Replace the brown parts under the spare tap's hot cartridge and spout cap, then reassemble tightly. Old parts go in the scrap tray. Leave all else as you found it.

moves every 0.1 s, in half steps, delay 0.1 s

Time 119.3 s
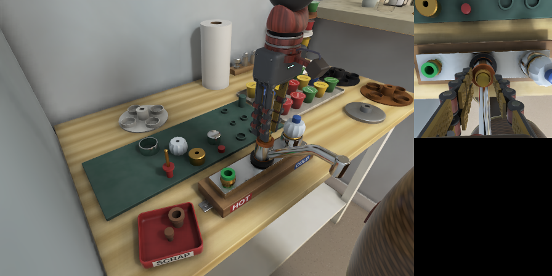C539 R532579358500600500579500561032e577424317

R470478534500420500500
R459492544500404500500
R456500549500400500500
R456504549500400500500
R459504546502400501500
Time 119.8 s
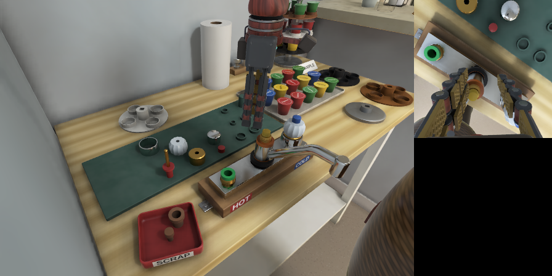C539 R522575368500600500511500599054e572427323

R459506546502400501500
R459506546502400501500
R458510545502400501500
R458514545502400501500
R462524541500400500500
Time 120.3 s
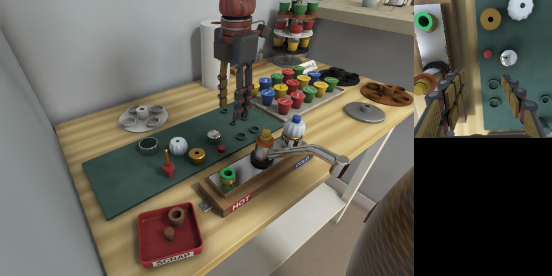C539 R512578379500600500435500576056e565432329

R467534537500400500500
R475544530501400503500
R483552523501400503500
R491552513501400503500
R496546507502400501500
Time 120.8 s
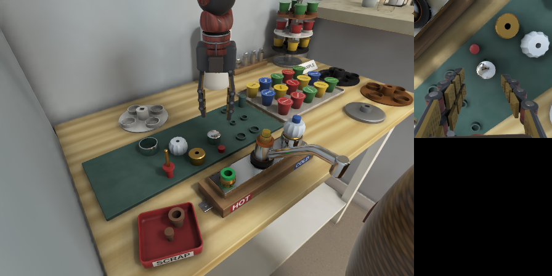C539 R503588388501600499400501496056e556443338

R501530503502426501500
R503512499502464501500
hold
hold
R504500500
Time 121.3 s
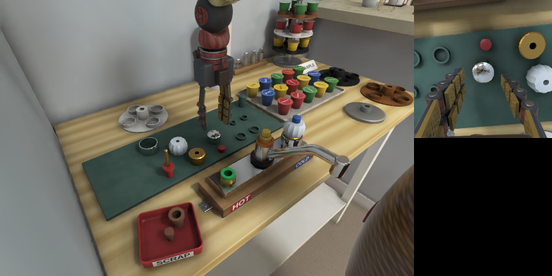C539 R502596389500600500416501446056e553447341

R503516499499502502500
R503532499
R503544499
R503544499
R504536497
